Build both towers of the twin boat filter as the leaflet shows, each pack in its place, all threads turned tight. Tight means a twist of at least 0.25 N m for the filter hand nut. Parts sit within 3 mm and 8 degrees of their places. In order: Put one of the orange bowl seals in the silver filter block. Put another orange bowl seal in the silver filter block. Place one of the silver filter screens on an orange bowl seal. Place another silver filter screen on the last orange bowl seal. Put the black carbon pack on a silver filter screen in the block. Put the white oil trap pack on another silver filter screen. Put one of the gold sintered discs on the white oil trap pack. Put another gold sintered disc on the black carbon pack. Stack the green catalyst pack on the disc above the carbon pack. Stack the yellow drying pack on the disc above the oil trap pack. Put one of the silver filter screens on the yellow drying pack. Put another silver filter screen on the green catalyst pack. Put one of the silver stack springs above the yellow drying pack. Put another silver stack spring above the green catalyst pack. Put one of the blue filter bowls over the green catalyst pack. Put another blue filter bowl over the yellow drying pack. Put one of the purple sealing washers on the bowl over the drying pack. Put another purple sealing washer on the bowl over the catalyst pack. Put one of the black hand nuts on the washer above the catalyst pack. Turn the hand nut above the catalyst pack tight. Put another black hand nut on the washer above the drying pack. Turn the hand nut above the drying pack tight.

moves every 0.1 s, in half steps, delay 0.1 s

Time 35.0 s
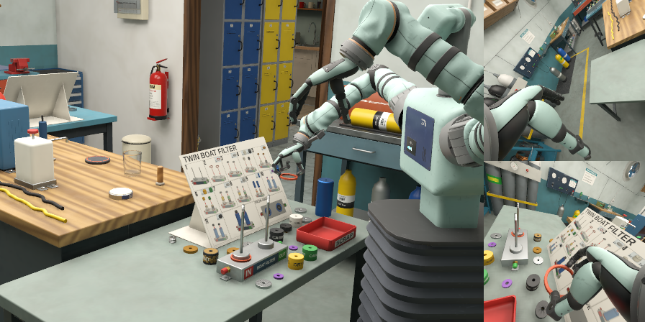C515 R543633704507591459401501484033t513508593i513569592m505538553e620557755 L537550517500600500600500508080t513510603i518411604m503410605e617544490

R488488459e483524502
R487488454
R485488447
R480488439
R477486430
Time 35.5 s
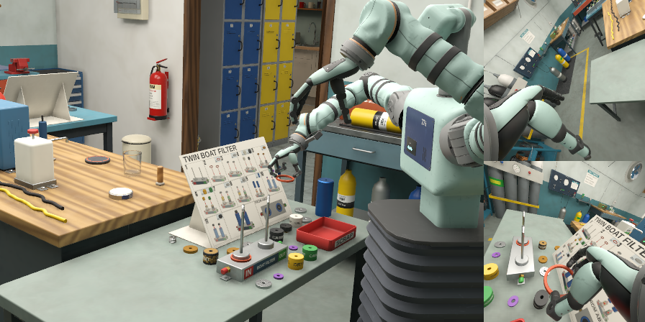C515 R539631690507591458401500484034t513508593i513569592m505538553e614563755 L538549517500600500600500508080t513510603i518411604m503410605e617544490

R476484426
R476482423
R476482420
R477484422
R479484423
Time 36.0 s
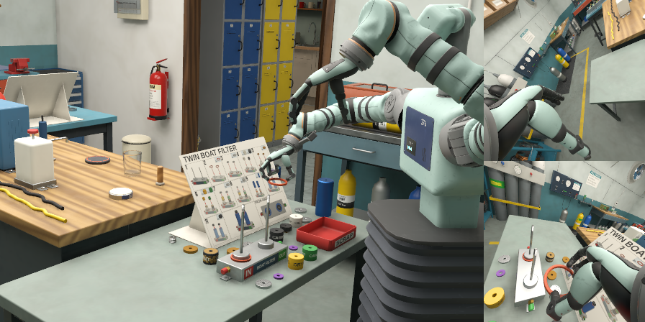C515 R531627669507591458401500484034t513508593i513569592m505538553e600585750 L537550517500600500600500508080t513510603i518411604m503410605e617544490

R477486425
R479496429
R481512437
R488538459
R496564482
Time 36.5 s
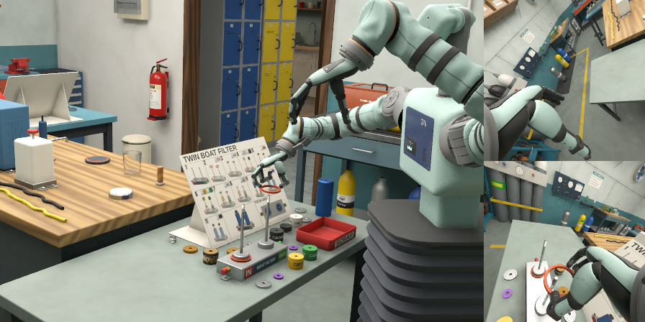C515 R525628650507591458401500484034t513508593i513569592m505538553e583597738 L537550517500600500600500508080t513510603i518411604m503410605e617544490

R503578497
R503580503
R503580503
R501578501
R501570501t501511498i501491499
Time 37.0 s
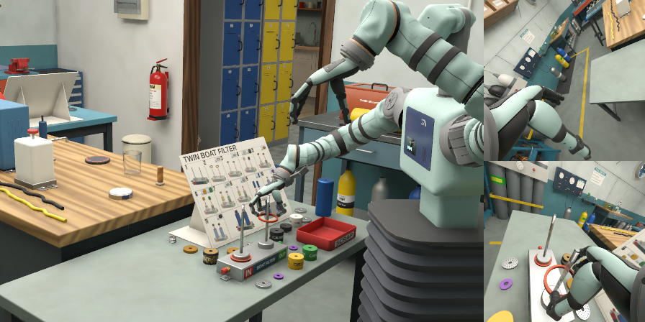C515 R525650649507591458401500484034t513508593i513569592m505538553e587610733 L538549517500600500600500508080t513510603i518411604m503410605e617544490

R501556501
R503534503
R504514501
hold
hold
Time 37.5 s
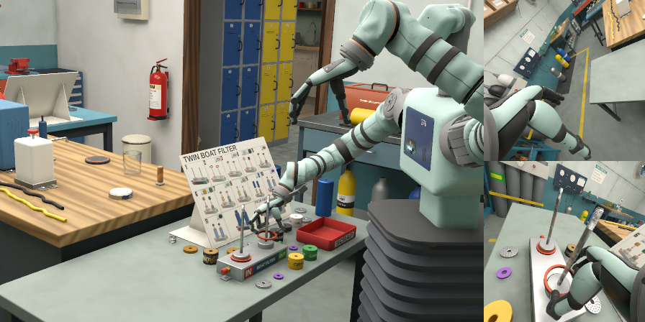C515 R525661649507591458401500484033t514508592i513570592m505538553e591616730 L538550517500600500600500508080t513510603i518411604m503410605e617544490

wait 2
R500506503493500498500
R497512506487500498500
R497512506490500498500
R500510503
R501508501497500500500
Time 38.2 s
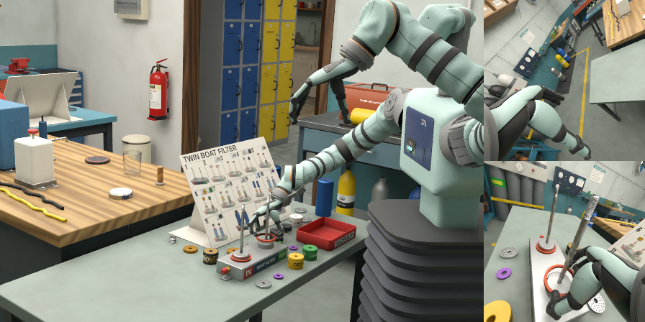C515 R524664649508588453401500484033t514508592i513570592m505538553e592616730 L538550517500600500600500508080t513510603i518411604m503410605e617544490

R503506500
R503506500
R501510501t499510498i501490498
R501514501
R501516501
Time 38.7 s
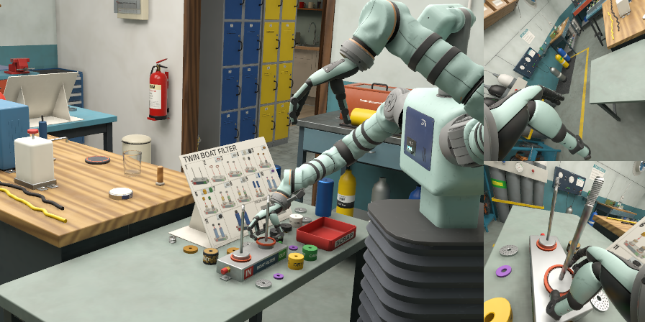C515 R524667649508587452401500484033t514509592i513570592m505538553e592617730 L538550517500600500600500508080t513510603i518411604m503410605e617544490

R501510501
hold
hold
hold
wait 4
R501496501t500505499i501495499
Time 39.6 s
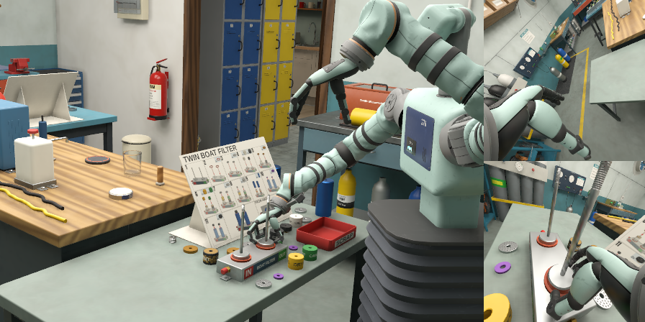C515 R524669649508587452401500484033t514509592i513570593m505538553e593618729 L538550517500600500600500508080t513510603i518411604m503410605e617544490

R501494501t501500500i500499500
R501492501t500499501i500501501
R501490504t500498502i500502502
R500480517t500497503i500503504
R498470532500502500500t500496505i500505506m500499504
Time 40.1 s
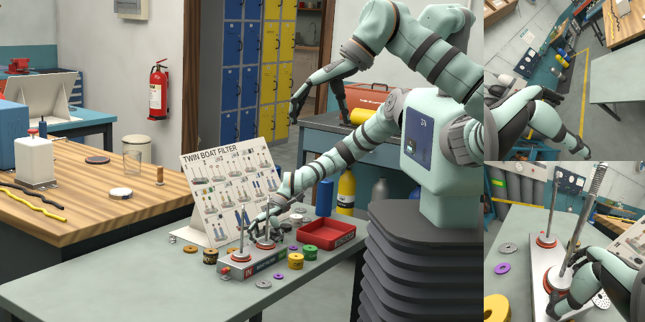C515 R524668650508587452401500484035t514507594i513572594m505538553e593618729 L538550517500600500600500508080t513510603i518411604m503410605e617544490

R502470551500510500500t499497503i500503504m500500505
R507476565500520500500t499498502i500502502m500500505
R517484567501528501500t499499501m500500505
R527490563503534500500m500499504
R531494559501534499500m500499503
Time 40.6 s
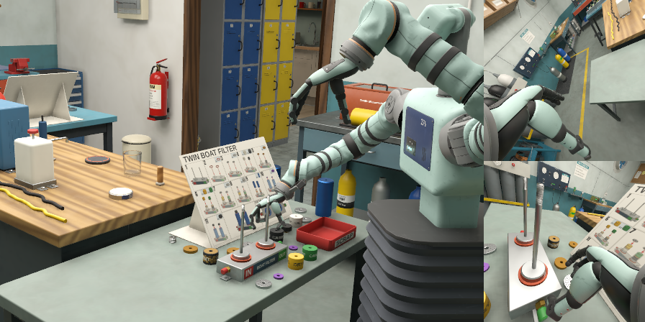C515 R526662665500588452400500501041t513503598i513576599m505537560e600613737 L538550517500600500600500508080t513510603i518411604m503410605e617544490

R534498559503534500500
R536500557503536500500m500500501
R536500557501536501500
R537500556500536500500
R540500556501536499500
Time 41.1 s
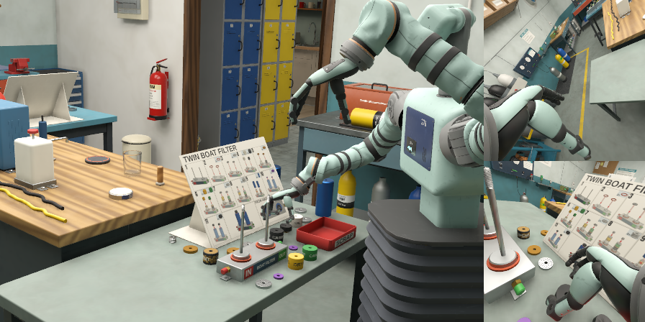C515 R534661681484588456406500533041t513503598i513576599m505537562e619615740 L538550517500600500600500508080t513510603i518411604m503410605e617544490

R539500555503534500500
R539500555503534500500e558506491
R539502555501536499500e557506490
R539502555501536499500e556508483
R539502555503536500500e554506481
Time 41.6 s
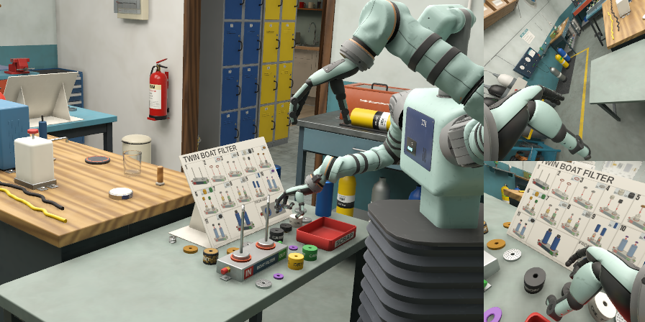C515 R544662697472589464422501562041t513503598i513576599m505537562e636617739 L538550517500600500600500508080t513510603i518411604m503410605e617545490

R539504555503536500500e551508478
R539504555501536499500
R537504556501536499500
R536506554503536497500
R537510553503536497500
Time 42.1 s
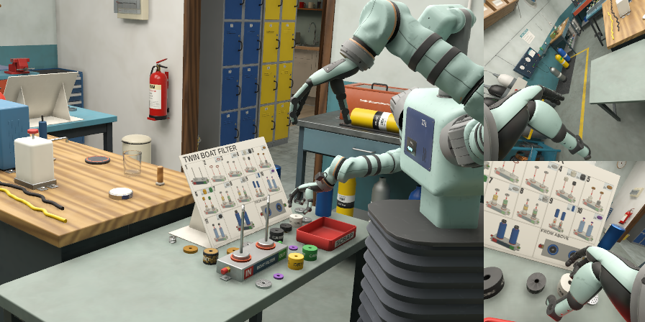C515 R553663712463590476446500584041t513503598i513576599m505537562e650618734 L538550517500600500600500508080t513510603i518411604m503410605e617545490

R537512553501536499500e532508472
R534514553501536499500
R536518552501536499500
R533524549501534499500
R523532533501528499500
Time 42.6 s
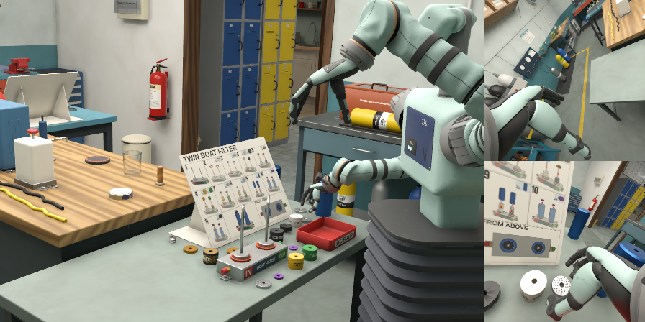C515 R563667727458590490477500597041t513503598i513576599m505537562e659621726 L538550517500600500600500508080t513510603i518411604m503410605e617544490

R514534517501520499500e498520477
R505520509501512499500
hold
R501498501
hold
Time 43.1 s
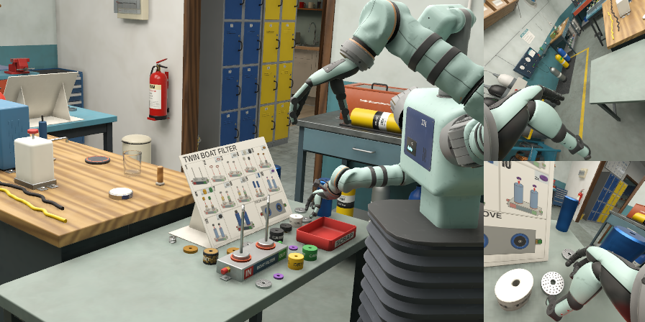C515 R565673731458591496490499599041t513503598i513576599m505537562e659624721 L538550517500600500600500508080t513510603i518411604m503410605e617545490

R500500500t500502497i500497497
R493514498t500502500i500497500
R487528498t500506500i500494500m500500499
R487528498t500501499i500500499m500500501
R490522498t500503500i500497499m500500499
Rt501506500i501493499m500500497
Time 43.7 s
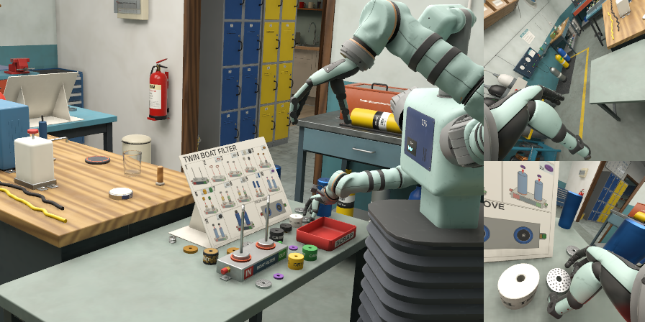C515 R563678731458591496490499599034t513507597i513571598m505537562e657627720 L538550517500600500600500508080t513510603i518411604m503410605e617545490

Rt500509499i501490498m500500497
R501502501m500500497
Rm500500497
Ri500498499
R501502501t500506499i501495498m500500497
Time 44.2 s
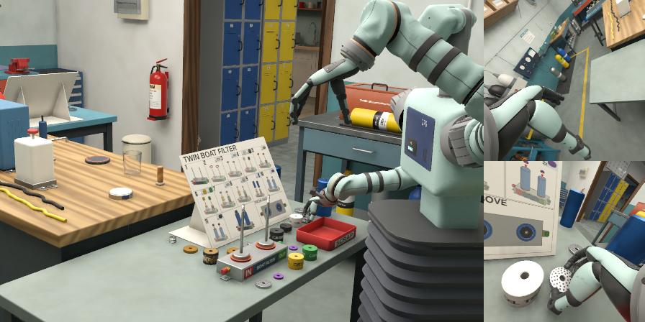C515 R562679731458591496489500599025t514513596i514564596m505537558e656627720 L538550517500600500600500508080t513510603i518411604m503410605e617545490

R501504501t500507499
R501506501t500507499m500500498
R500506503t499507499i500495498m500500498
R501506504
Ri500494498m500501498
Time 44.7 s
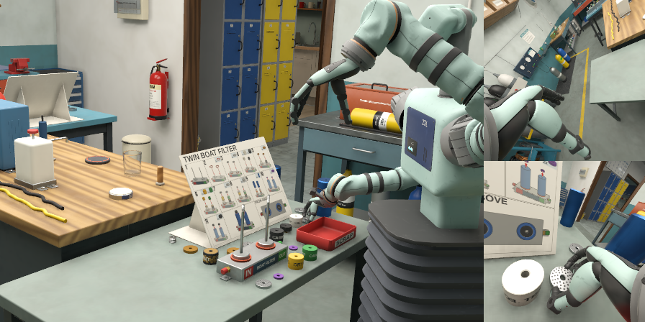C515 R562680730458591496489500599025t515513594i514564595m505537554e656627719 L538550516500600500600500508080t513510603i518411604m503410605e617545490

R500500503t498507499
R500492503500500500500t499512494i502490494e500494508
R500472503500496500500
R500450503500490500500
R497432497500478500500t500506498i501493497
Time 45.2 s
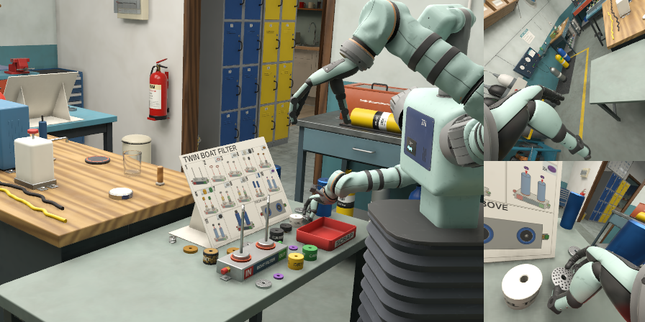C515 R562676731458591495487500599024t514515592i514564593m505538553e656626721 L538550517500600500600500508080t513510603i518411604m503410605e617544490

R493424487500468500500t499502499i500496498e510448554
R484434469500462500500t499503499e496454554
R474446450500462500500t500505499i500495498e481470541
R467454440499462501500t501506499i501494498e470480535
R464458437499462501500t501508498i501492497e461484532
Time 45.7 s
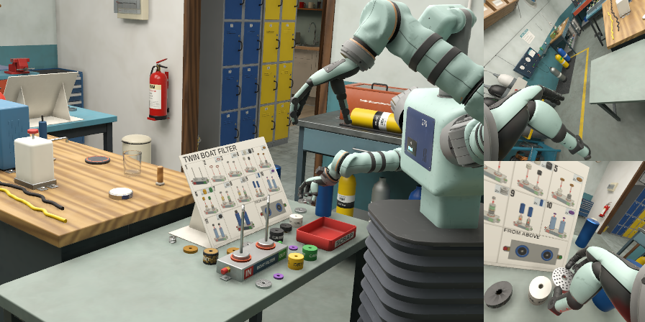C515 R558659722462591483457499590024t513514591i513564592m505538553e656616732 L538549517500600500600500508080t513510603i518411604m503410605e617545490

R463462436499462499500i501491497e454488530
R463462436499462499500t500510498i501490497e449490527
R465464434499462501500e444490526
R465466434499462501500t501512497i502488496e440490524
R465466434500462500500e435490521
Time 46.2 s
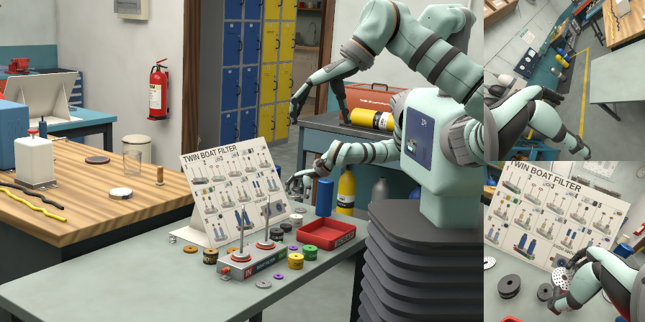C515 R548650704470591470428500570024t514514591i513564592m505538553e643613740 L538550517500600500600500508080t513510603i518411604m503410605e617544490

R463466433499462499500
R463464433497462500500
R463464433499462501500
R462464434499462501500
R462464434497462500500
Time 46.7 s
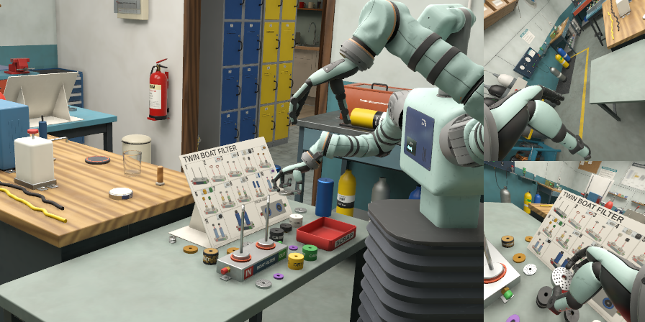C515 R539641685483591462409500540024t514514591i513564592m505538553e624611743 L538550517500600500600500508080t513510603i518411604m503410605e617544490

R463464433497462500500
R463464433500462500500
R463464433500462500500
R463464433497464500500
R466466439497468500500
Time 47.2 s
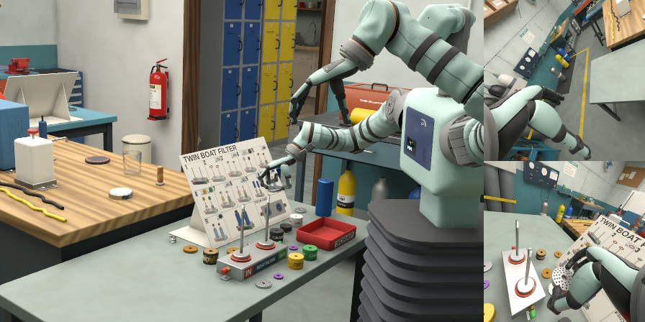C515 R529633666498591459400500506024t514514591i513564592m505538553e601609741 L537550517500600500600500508080t513510603i518411604m503410605e617544490

R473472449499474501500
R484482469499484501500
R493490487
R499492496t499510498i501490497
R501496499t499506499i501493498
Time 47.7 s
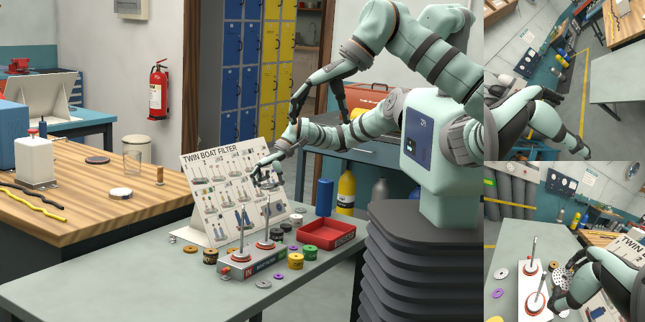C515 R524628657504591458401500490024t514514591i513564592m505538553e589607736 L537550517500600500600500508080t513510603i518411604m503410605e617544490

Rt499505499i501494498
hold
R501498499
R505496485500498508500
R508494470498498516500
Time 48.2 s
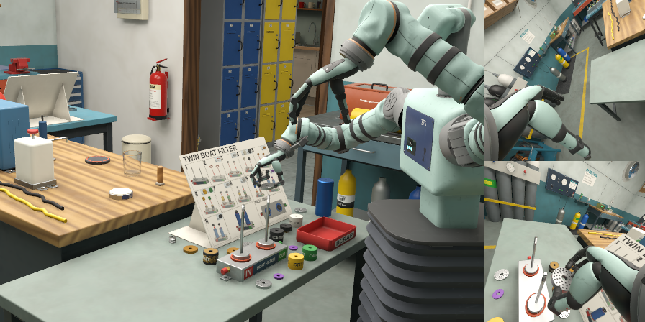C515 R524628656504591458401499490024t514514591i513564592m505538553e588607735 L538550517500600500600500508080t513510603i518411604m503410605e617544490

R509498466500500517500
R506500469501502516500
R505504479500500511500
R503508489
R503510497
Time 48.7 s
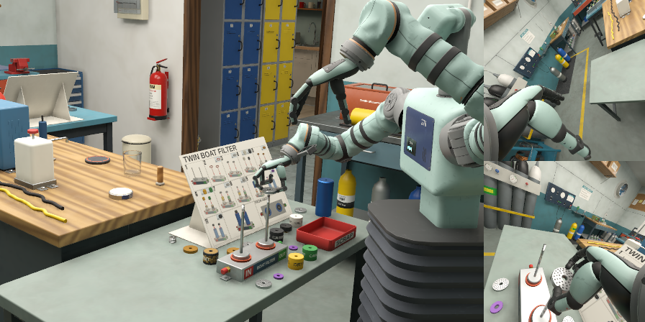C515 R525629648492590458402487489024t514514591i513564592m505538553e589614730 L538550517500600500600500508080t513510603i518411604m503410605e617544490

R501512501
R503512503
R504516501
R503532500
R501552501
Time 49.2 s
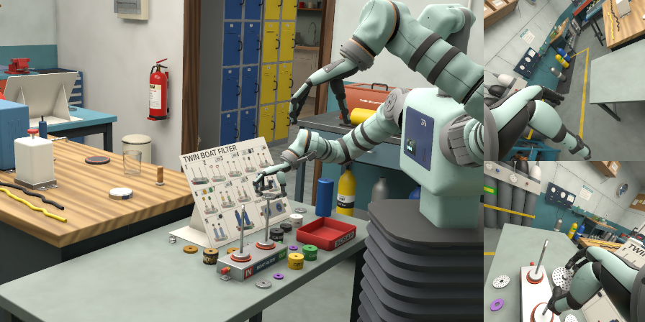C515 R525634648492590458402487489024t514514591i513564592m505538553e591616729 L538550517500600500600500508080t513510603i518411604m503410605e617544490

R501576501
R501592501
R503596503t500506499
R504590501t500507499i501493498
R503570500t500508498i501491497
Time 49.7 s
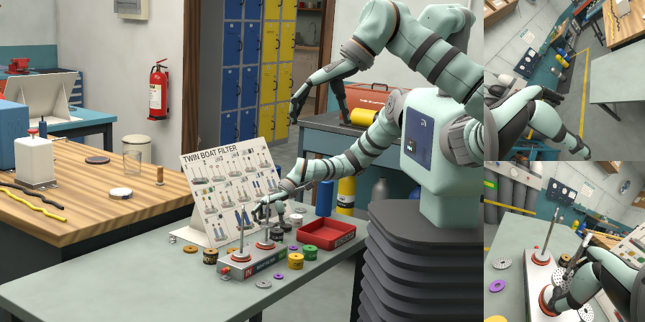C515 R525657648493590458401487489024t513514591i513564592m505538553e599624726 L538550517500600500600500508080t513510603i518411604m503410605e617544490

R501546501t501509498i502490497
R503522503t501510498i502489496
Rt501509498i502490496
Rt500505499i500493498
Rt500506499i501492498
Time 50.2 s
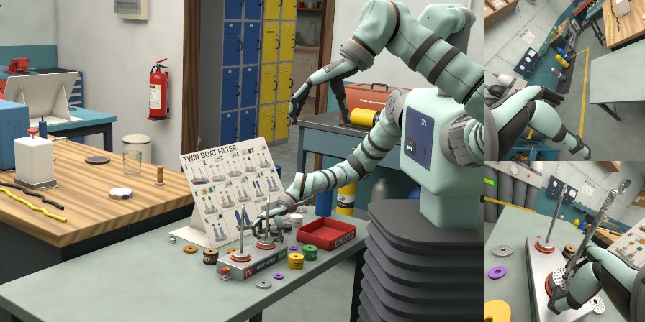C515 R525666648492590458402486489024t514515591i514564592m505538553e602628723 L538550517500600500600500508080t513510603i518411604m503410605e617544490

R501498501t500505499i500494498
Rt500502500i500498500
R501496501t500499500i500501500
R501494501t499498500i500502500
R501490504t499498500i500502500
R500478517t500497500i500503500
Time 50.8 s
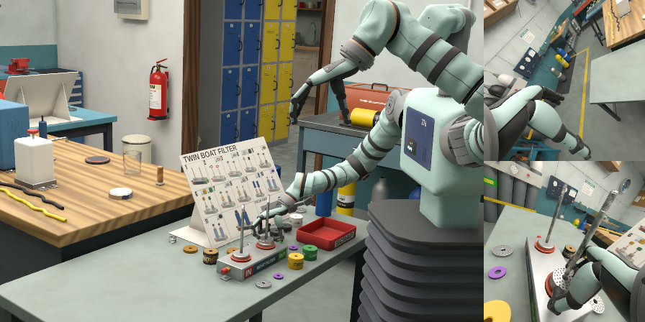C515 R525666648492590458402487489025t514514591i514565592m505538553e602628723 L538550517500600500600500508080t513510603i518411604m503410605e617544490

R498464535t500493503i500507503m500499504
R498444549m500498506
R498428555i499504502m500499507
R498410541m500500505e483440549
R498396521m500500504e474440539
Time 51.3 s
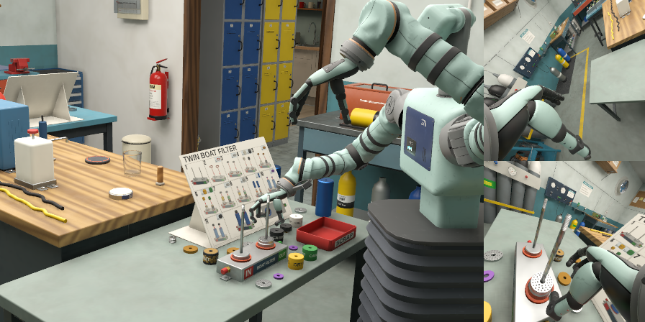C515 R524654658492590458402486489035t513507594i513572595m505536558e602619733 L538550517500600500600500508080t513510603i518411604m503410605e617544490

R500390508e470442532
R503392509500500500500e473438529
R511398526
R519406546
R530426568
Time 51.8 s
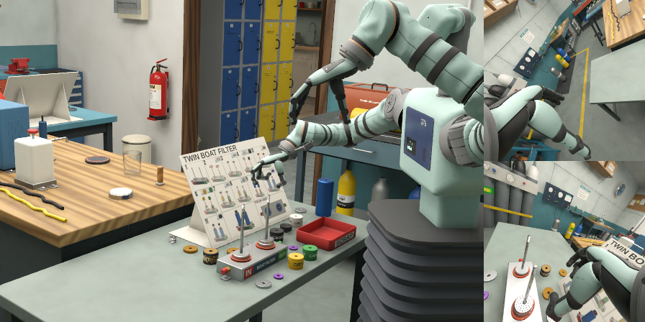C515 R524626663492590458402486490036t513506594i513573595m505536562e596601743 L537550517500600500600500508080t513510603i518411604m503410605e617544490

R535446586
R539464596e591402543
R539478598e597414529
R539490598500498500500e599446516
R538496600500496497500e595490506
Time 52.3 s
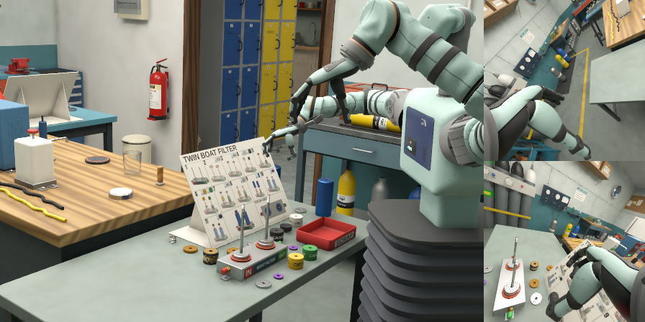C515 R533613686492590457402486489036t513506594i513573595m505536562e616575755 L538549517500600500600500508080t513510603i518411604m503410605e617544490

R538498603500492497500e586524497
R539500607500488497500
R540500605501486496500
R540500605501486496500
R540500605501486496500
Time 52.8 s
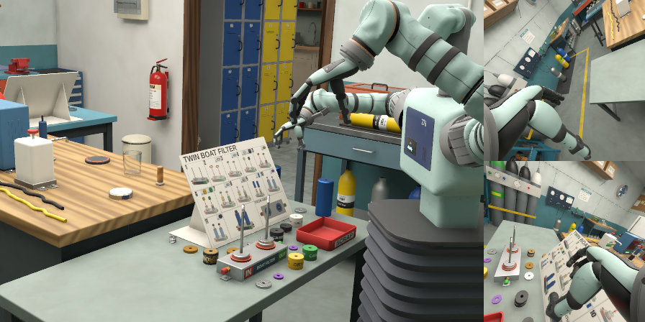C515 R543612713498590457403488481036t513506594i513573595m505536562e638580755 L538550517500600500600500508080t513510603i518411604m503410605e617544490

R540502603501486496500
R539512601501486496500
R539522601503486494500
R536540595503486494500
R534558584503486494500
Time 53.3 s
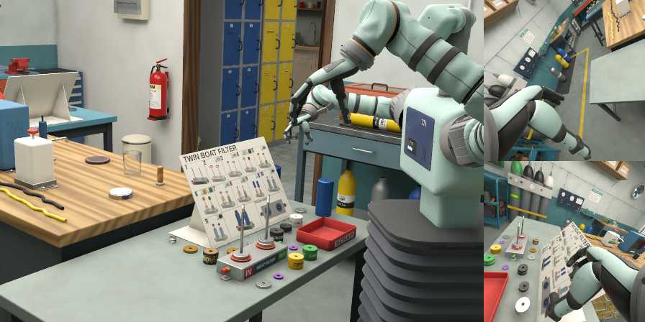C515 R554614741506590458406491467036t513506594i513573595m505536562e642584753 L538550517500600500600500508080t513510603i518411604m503410605e617544490

R528576567503486494500
R520592550503486494500
R511602529504488496500
R507608513504488496500
R506608503504486496500
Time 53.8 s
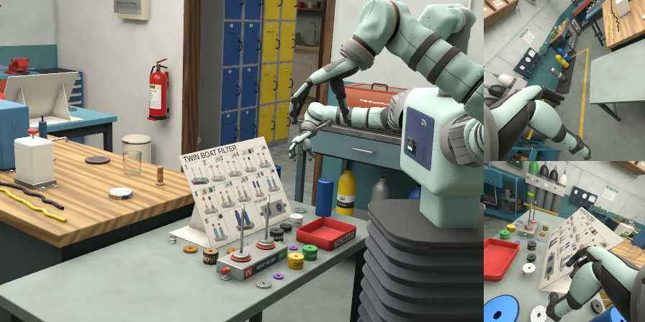C515 R559636757515590460411495455036t513506594i513573595m505536562e635592752 L538549517500600500600500508080t513510603i518411604m503410605e617544490

R503606500503486497500
R501604499503486497500
R500596497504488496500
R500576497506492497500
R501552499504494499500
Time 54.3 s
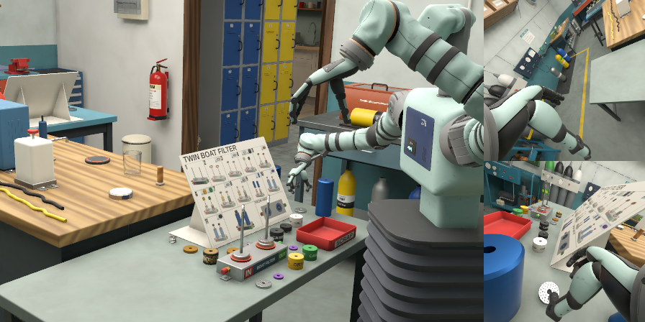C515 R560666757524590463418499443036t513506594i513573595m505536562e622607746 L538550517500600500600500508080t513510603i518411604m503410605e617544490

R503526500
hold
hold
hold
hold
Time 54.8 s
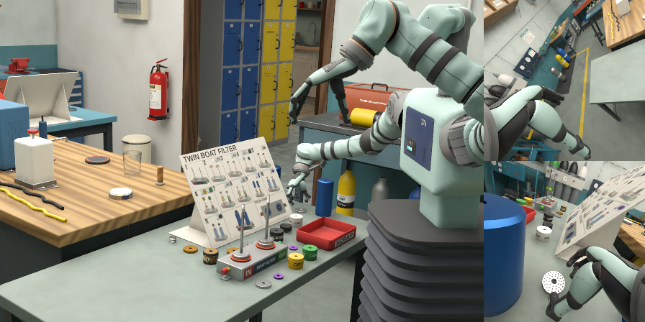C515 R560673757525590466419500441036t513506594i513573595m505536562e618610744 L538549517500600500600500508080t513510603i518411604m503410605e617544490

hold
hold
R501496499
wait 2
R507512493
R510526487
R509526489
